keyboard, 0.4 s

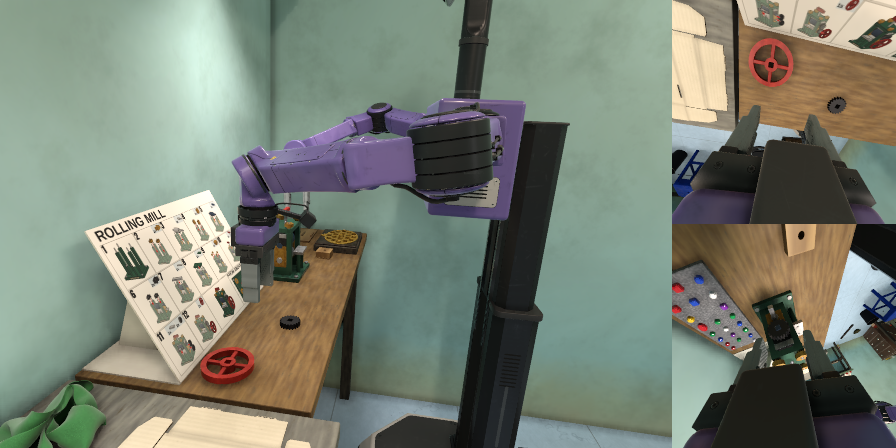R -116 278 1233, 7 85 -52, 96 -20 -20, 53. L -129 297 656, 0 100 -1, 15 1 99, 65. Base. Camera 452, 1 25 97, 100 -4 0

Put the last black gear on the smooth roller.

R> r40 w5 i20 q4 j4
